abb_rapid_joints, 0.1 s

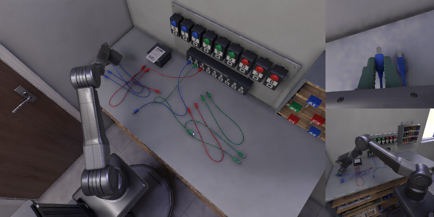R joints -47 71 43 47 35 118, 577 633 57, 10 72 -69, 98 -20 -6, 13. Torso joints 529. Base. Camera 229 -345 1145, 25 37 -90, 66 -74 -12
MoveAbsJ [-47.3,71.0,42.7,47.0,34.6,118.1], vmax, fine, tool0;
g_MoveTo 12.9;
Set_torso [529.3];
Set_base [0.0,0.0,0.0];

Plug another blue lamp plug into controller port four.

MoveAbsJ [-43.2,65.5,47.5,54.1,38.8,120.3], vmax, fine, tool0;
g_MoveTo 0.0;
Set_base [0.0,-0.1,0.0];
